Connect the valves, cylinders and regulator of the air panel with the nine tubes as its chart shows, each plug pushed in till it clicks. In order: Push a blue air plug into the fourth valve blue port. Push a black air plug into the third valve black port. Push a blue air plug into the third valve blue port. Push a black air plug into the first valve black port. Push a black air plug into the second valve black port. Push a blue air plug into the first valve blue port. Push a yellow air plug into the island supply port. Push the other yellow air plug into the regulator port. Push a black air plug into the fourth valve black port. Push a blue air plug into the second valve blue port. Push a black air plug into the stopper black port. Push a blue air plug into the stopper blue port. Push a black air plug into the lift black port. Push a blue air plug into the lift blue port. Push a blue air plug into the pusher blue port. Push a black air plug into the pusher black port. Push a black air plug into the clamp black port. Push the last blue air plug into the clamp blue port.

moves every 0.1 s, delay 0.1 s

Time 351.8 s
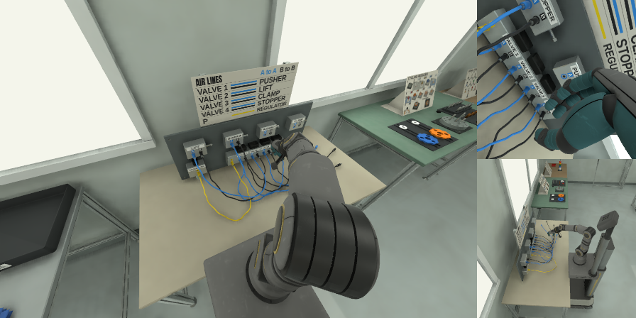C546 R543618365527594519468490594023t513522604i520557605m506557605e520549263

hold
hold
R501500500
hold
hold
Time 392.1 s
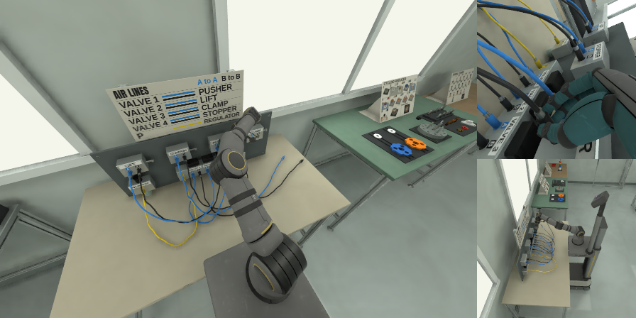C546 R482634396485596525407495465009t513528604i520549606m505549605e491586322

R497500510500497500500t503524489i497486494m499490495
R497500512500497500500t503527488i496485494m499489495
R497500513500497500500t504529486i496484493m500488495
R496500514500497500500t503528486m500488494
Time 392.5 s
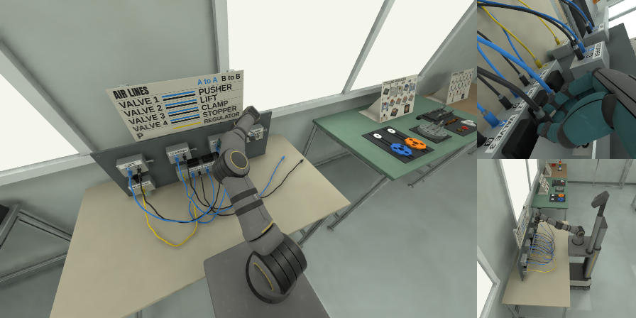C546 R481634398485596524408495462008t514529604i520550606m505549605e494588325

R497501512t501527487i498482492
Rt499526487m498487493
R499501502501502501500
R500502497501504501500t498526487i492485493
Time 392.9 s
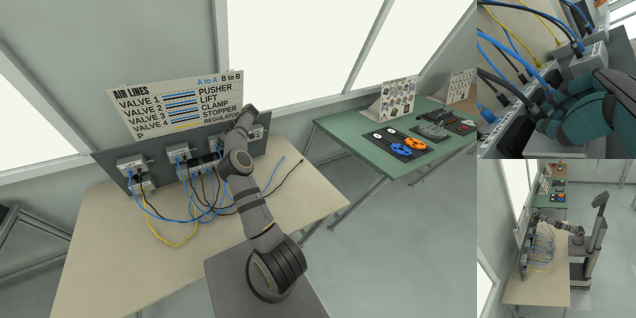C546 R481634401484596523408495460000t514534602i525546605m506548605e496589327

R500503497t502520491i492489496m499488494
Rt502515494i493491497m500491496
Rt502510496i496494498m500495498
Rt502504499i498496499m500501501
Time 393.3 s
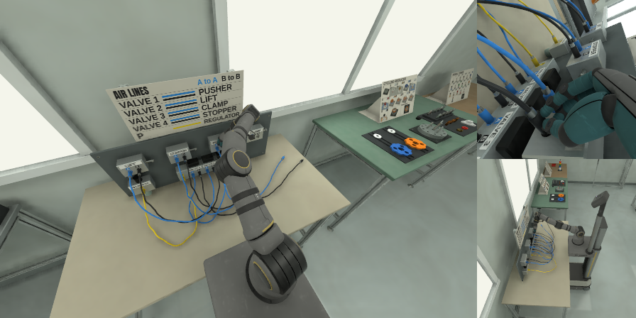C546 R481633399484596525407495463000t511535602i520545605m505542602e494587324

Rt502500500i499498499m500503501
hold
Rt502501500
Rm500501501
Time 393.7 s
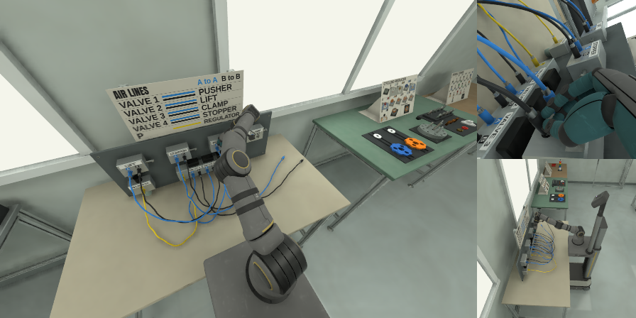C546 R481633399484596525407495463000t511533603i519545605m505544603e494587324

Rt502499501i500501500m500504502
Rt501493502i501507501m500509503
Rt501490502i501510501m500512503
Rt501489501i501510500m500509501
Rt502489501i500506500
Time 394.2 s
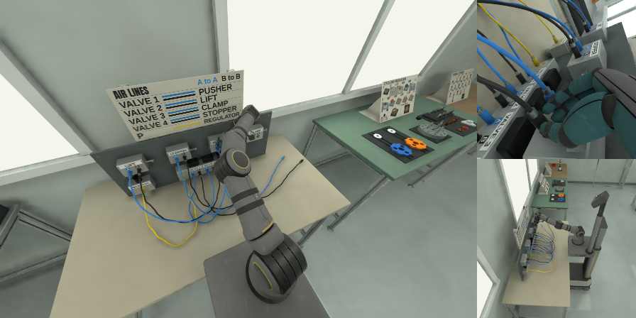C546 R481634399485596525407495463016t512526604i520554605m505554605e494587324

Rt501494500
R501500500t500499500
hold
R503501498502499500500t500502500
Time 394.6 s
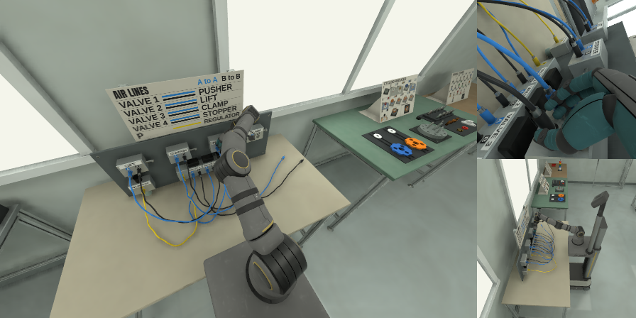C546 R481634399485596525407495463022t513521604i520556605m505556605e494587324

R504501495503498501500
R504501495504498501500
hold
hold
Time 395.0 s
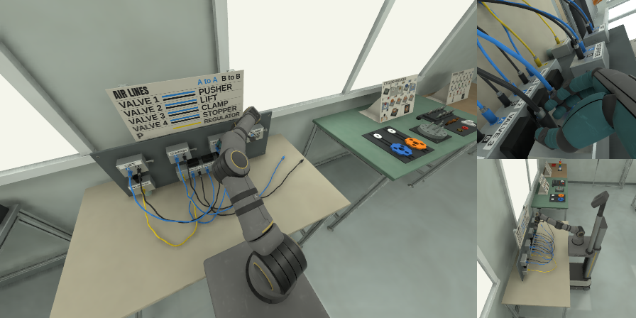C546 R482635398483595527408495461021t513522604i520556605m505556605e493586323

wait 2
Rt500503500i500497500m500497500
Rt500505500i500495500m500495500
Ri500495500
Rt500504500i500495500m500495500
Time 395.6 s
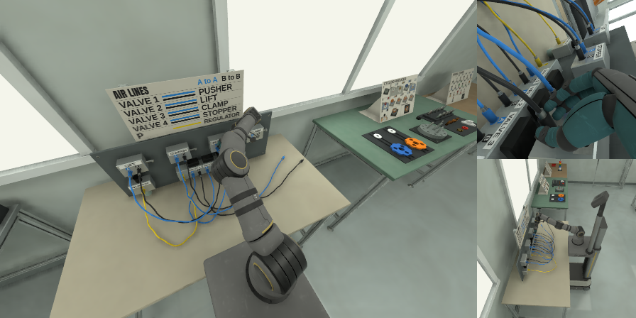C546 R482635398483595528408495461015t513526604i520553605m505553605e493586323

Rt500504500m500495500
Rt500501500i500499500m500499500
Rt501512496i499494498m500495497
Rt502524489i498488495m499489494
R500500501t504531484i497484493m499485492
R500500504500499500500
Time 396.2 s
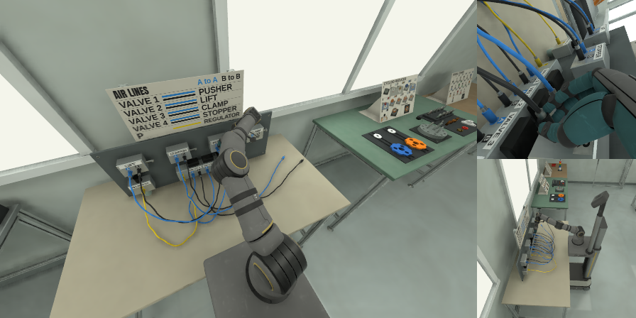C546 R482635398483595528408495461007t513530604i521550605m506550605e492586323

R499500507500497500500i496483493m499484492
R498500510500496500500
R498501512500496500500
R498501512500497501500
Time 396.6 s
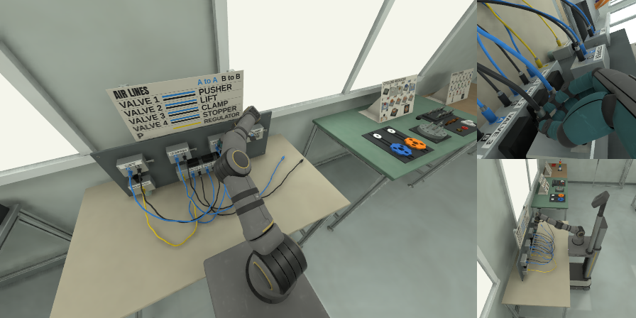C546 R481634400482595527410495457006t516532603i520551606m504550605e495588326

R498502509t501526486i497481491
R499503504500501500500
R500503499501504500500t501527486i495483493e490496493
R501503498t501525487i492486494m500487492e488497492
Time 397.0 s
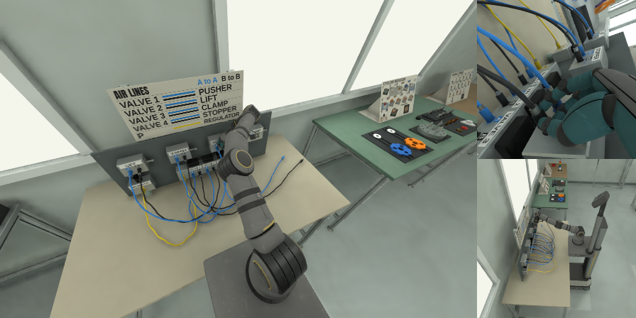C546 R481634400482595527409495458001t514535602i523548605m504548605e495588326

Rt501519491i493489496m501489494e491499494
Rt501512495i497492497m501493496
Rt501507497i498495498m501497499
Rt501501500i499497499m500504502
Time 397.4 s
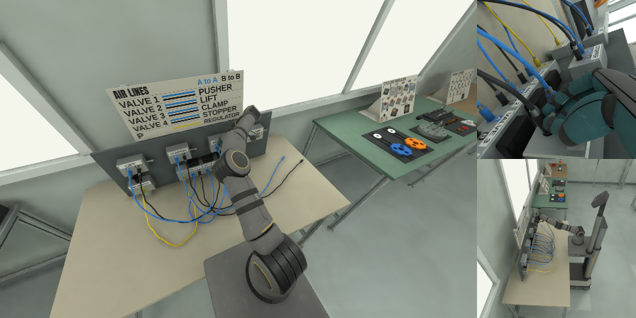C546 R482634399482594528409495459000t512536602i520549605m505543602e493587324

Rt501498501i499498499m500504502
Ri500498500m500503502
Rt500501500i500499500m500501501
Rt500501499i501500500m500501500
Rt500500499i500501499
Rt500498500i500502500m500503501
Ri500503500m500503501
Rt500493501i500506500m500508502
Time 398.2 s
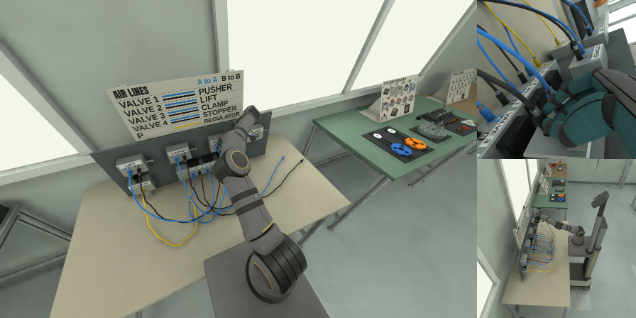C546 R482634399482594528409495459000t512535601i520551605m505543601e493587324

Rt500489502i500507500m501513504
Rt500487503m501516506
Rt500492502i500501501m501518507
Rt500497501m501518507
